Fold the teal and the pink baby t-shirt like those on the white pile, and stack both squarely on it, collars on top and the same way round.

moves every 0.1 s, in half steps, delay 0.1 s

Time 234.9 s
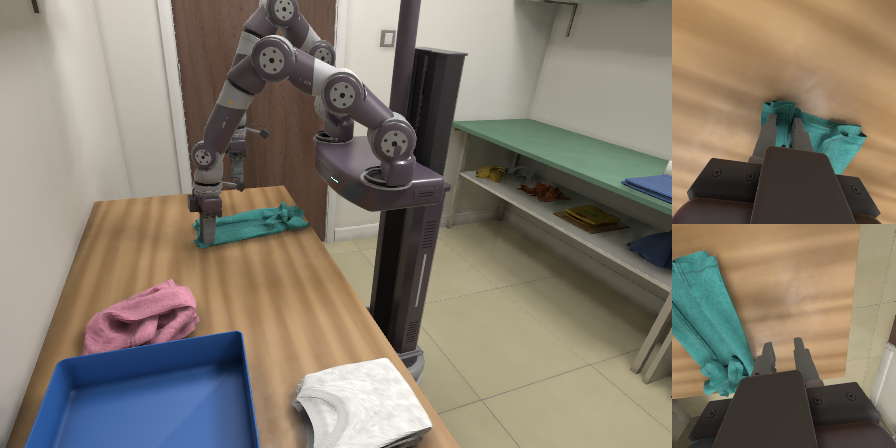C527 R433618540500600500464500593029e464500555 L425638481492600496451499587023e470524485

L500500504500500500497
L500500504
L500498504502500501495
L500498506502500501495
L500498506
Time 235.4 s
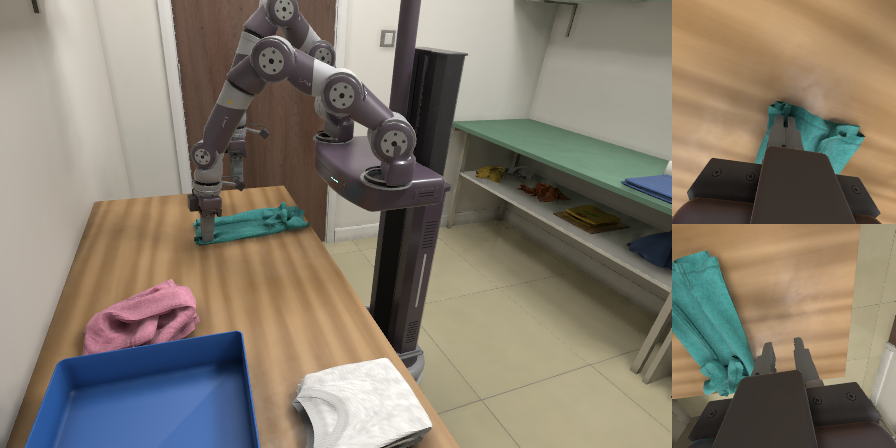C527 R433618540500600500464500593029e464500555 L424638482492600497451499587004e470525485

L500498504
hold
hold
hold
hold
L505492487502502501500
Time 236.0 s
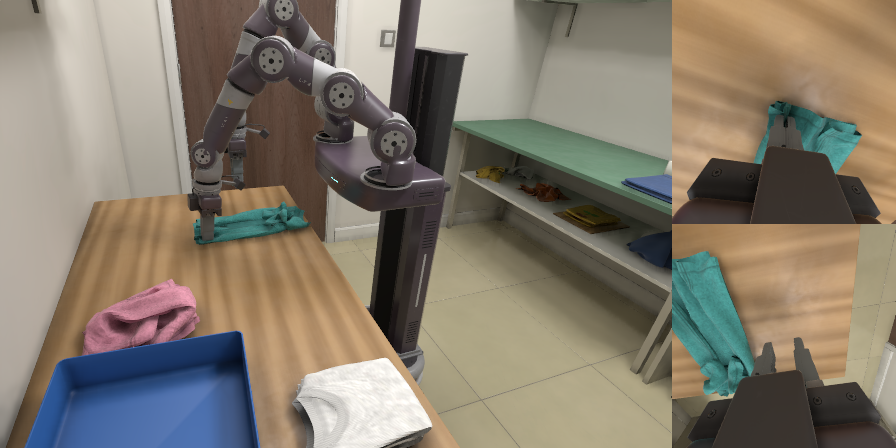C527 R433618540500600500464500593029e464500555 L424638483492600497451499587004e470525486

L510484476506504502500
L512480470509506504500
L513482469509506504500
L516486468506504502500
L516486468504504502500
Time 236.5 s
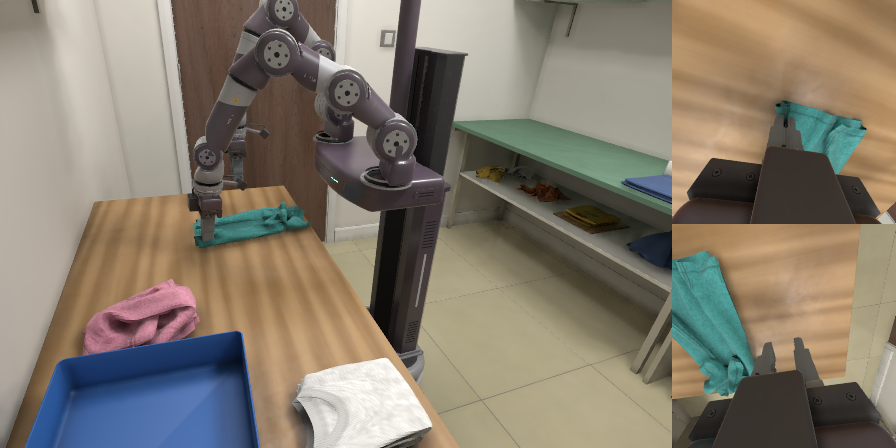C527 R433618540500600500464500593029e464500555 L427634476489599503455492589004e473521480

L512488470504504502500
L510488476502504501500
L506488492496504498500
L500486504491504496500
L496484516489502495500
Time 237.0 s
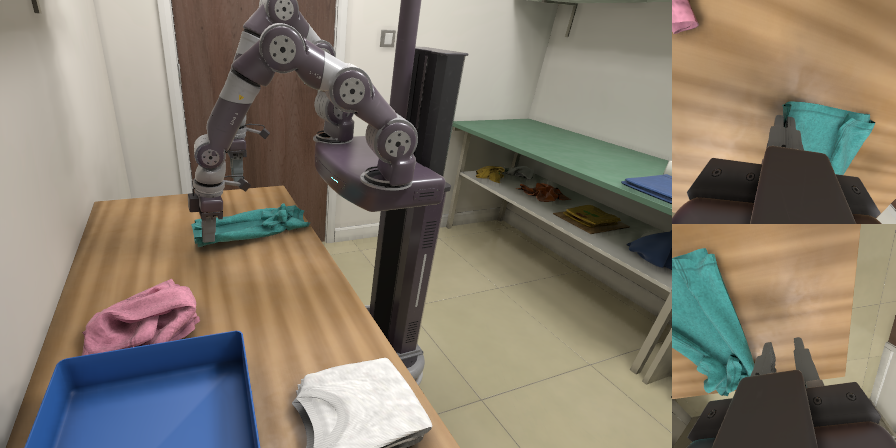C527 R433618540500600500464500593029e464500555 L429632471489599504459492591004e475518476

L494486519488502497500
L494490519488502497500
L493492521487502495500
L494496519484502496500
L492500518484502496500
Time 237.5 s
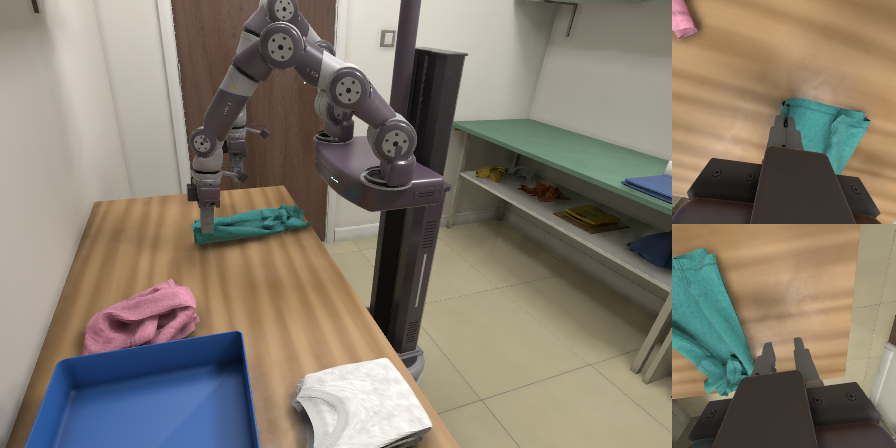C527 R433618540500600500464500593029e464500555 L427629475494600493460504592004e475518482

L494504519483502495500
L494506519483504495500
L497508518483504495500
L497508518482502497500
L496510516482500497500
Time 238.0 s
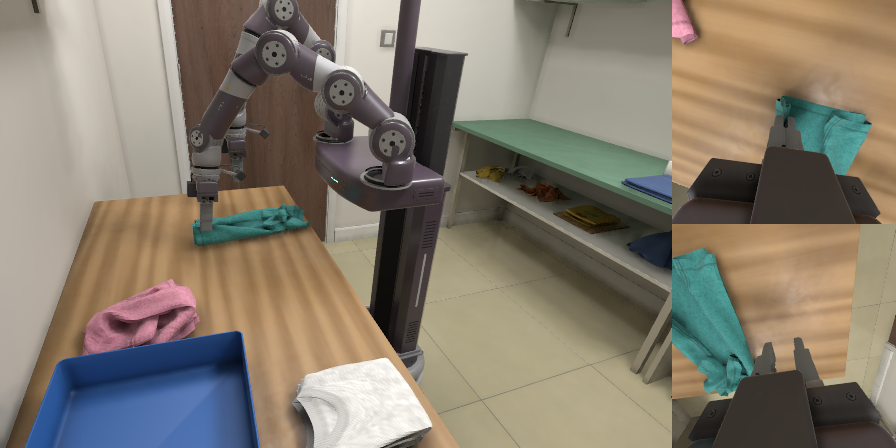C527 R433618540500600500464500593029e464500555 L425631480498597477463521591004e472522491

L496512516482500497500
L496514516481500499500
L496514514483500499500
L499510508489500500500
hold
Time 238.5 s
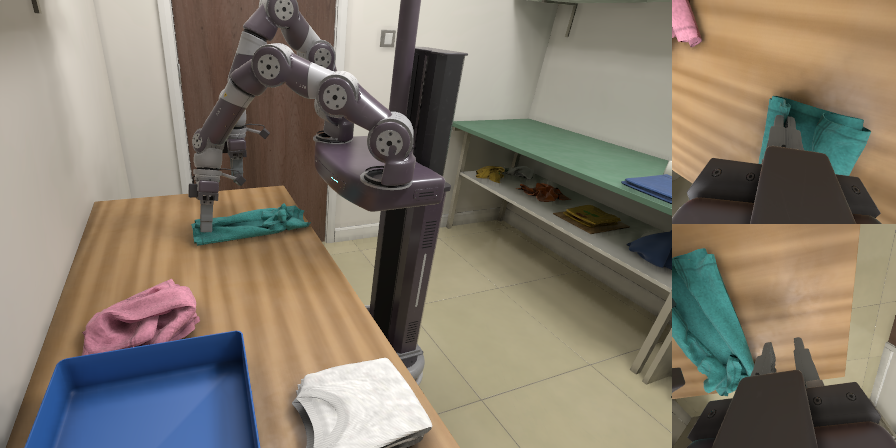C527 R433618540500600500464500593029e464500555 L423634484501592462464536586004e469529499

hold
hold
hold
R501498498500488500500 L500498506502500501509
R499498497500476500500 L497498512504500502522
R497498497500472500500 L497498512504500502500
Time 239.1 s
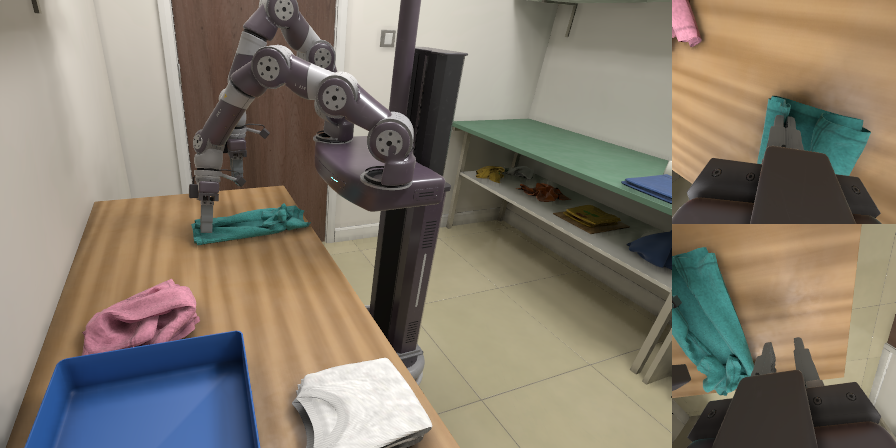C527 R432618540500600500461500592029e464500555 L423635485501592461464537586011e468530500

R498498495500474500503 L498496510506500502500
R499498493500474500500 L499490508510502502500
R497496492500472500500 L500482504514502504503
R497494492500472500500 L503472503514500502500
R497494492500474500503 L505464504514500502500
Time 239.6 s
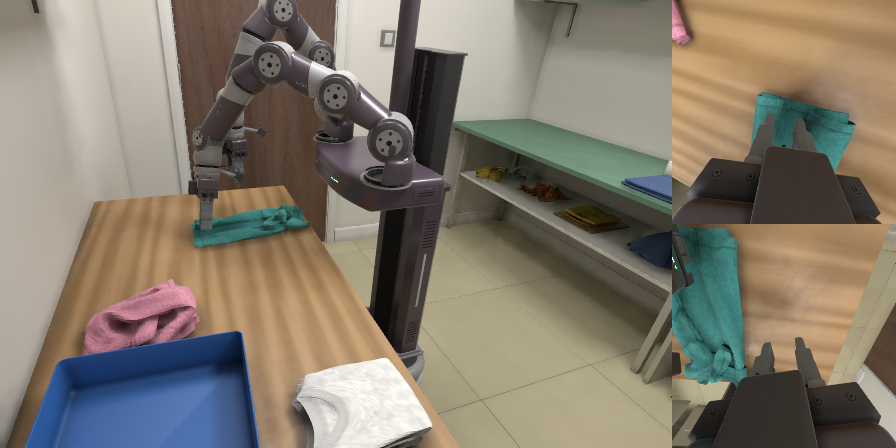C527 R431617539500600500438500578032e464500554 L422633488498595468464529588029e470527499

R498494490500474500500 L503464503516500502500
R498494490500474500500 L504468502514502502504
R496494490500474500500 L506474500510516498500
R496494490500476500505 L506480500506528496503
R496494488499478502500 L506482500504534495500
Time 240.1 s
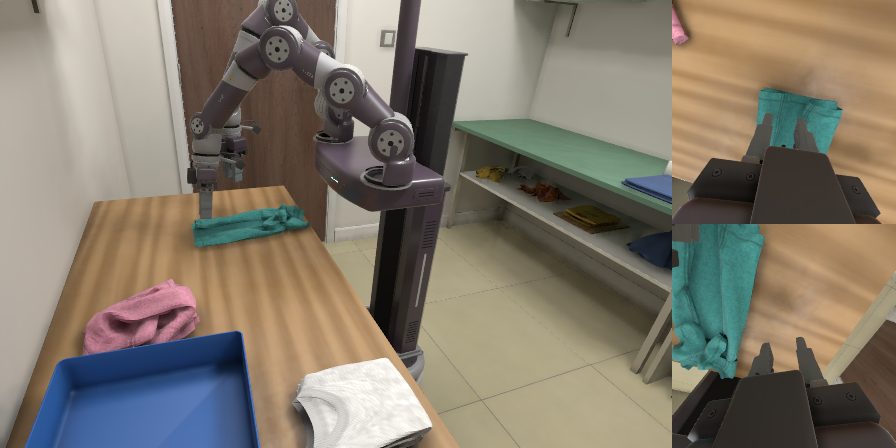C527 R430616536500600500420500560035e464501553 L423625488496598480468518593033e474519495

R496496488499478502500 L507482499502536494500
R496496488500478500500 L508484497502534496500
R496494488500478500504 L509484495503534497505
R496494488500476500500 L510484496504534495500
R497496486500476500500 L512484496502536494503
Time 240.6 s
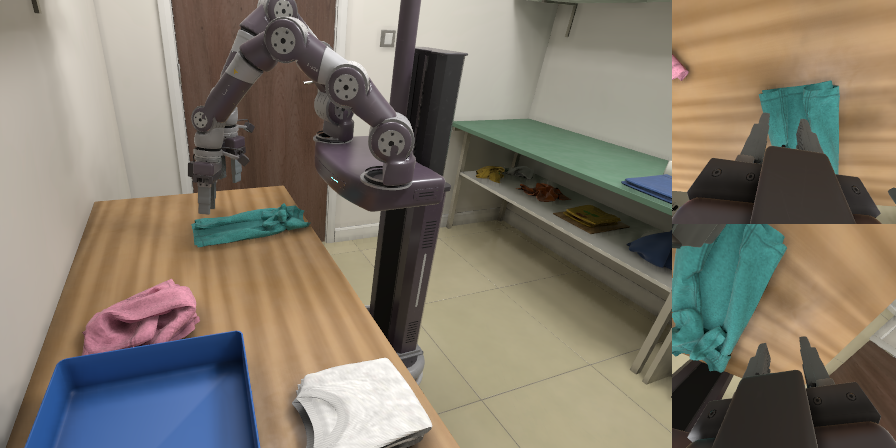C527 R428615533500600500409500542044e464501552 L424620488494599485501515599041e477515493

R495496485500478500500 L512484496502536494500
R495494485500478500505 L511486494502534494503
R497494486500478500500 L512486492503534497500
R495496485500478500500 L514488493503536497500
R495496485499478502500 L516488494502534494500
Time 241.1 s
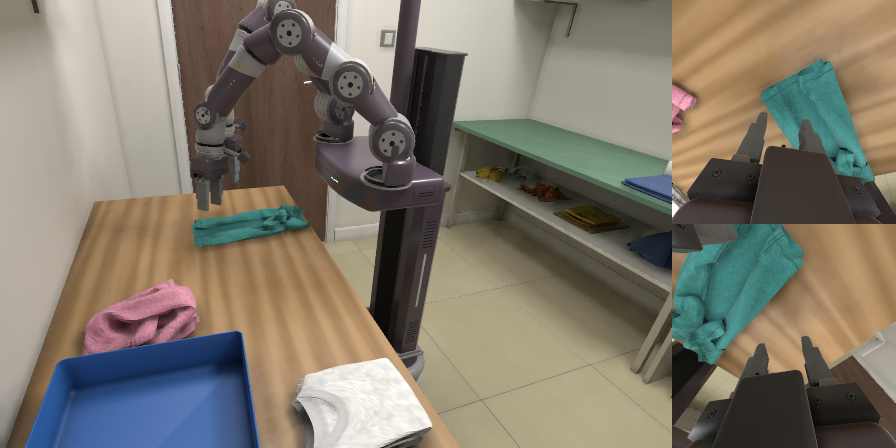C527 R427614529500600500402500521049e463502550 L427617487494599490534511593047e480511490

R496496483499478502504 L516488492502534494505
R496494483500476500500 L517490490502536494500
R496494483500476500500 L518492488502536494503
R494496482500478500500 L518492488502534494500
R495496481500478500505 L518492488504534495500
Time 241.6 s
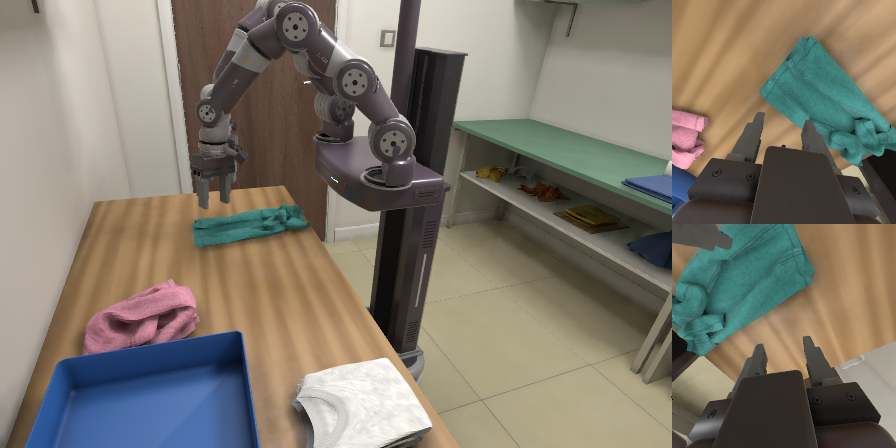C527 R425614525500600500400500499053e463503548 L431614484496600495564507577055e483508488

R497496481500478500500 L519494486503534497500
R495496481500478500500 L521494485502534496505
R495496481500478500500 L521496485502536494500
R495496481499478502500 L519496486502534494500
L512498492501520498500
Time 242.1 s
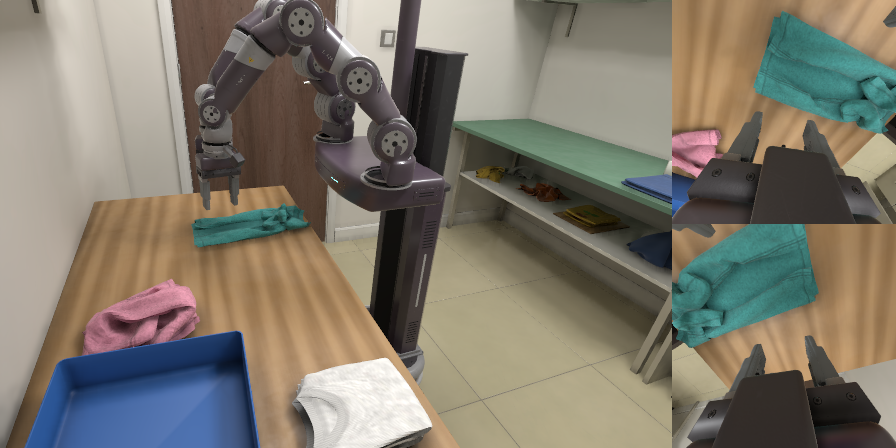C527 R423613519500600501402500478058e462504545 L436613481499600499585502552060e485506484

R499498497500496500503 L505498498500506500500
hold
R502498501 L502498501
hold
hold
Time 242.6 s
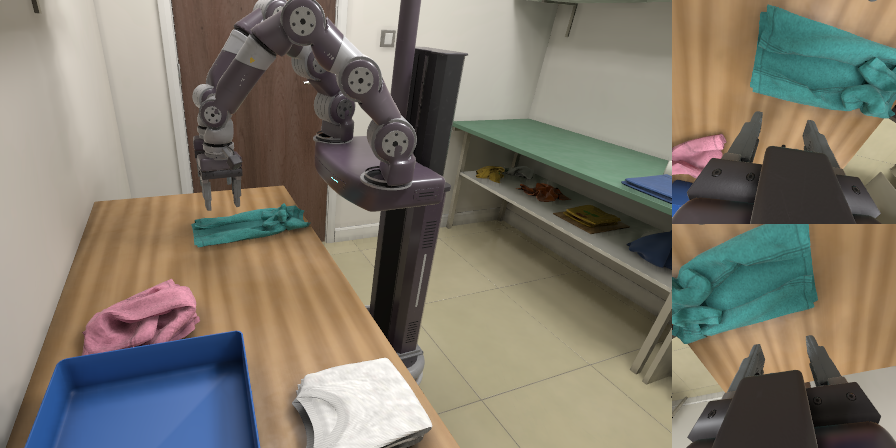C527 R423613518500600501404500472061e462505545 L437613479500600500590500544060e486505484

hold
B497500500
B488500500
B475499500
B463498501
B453498501
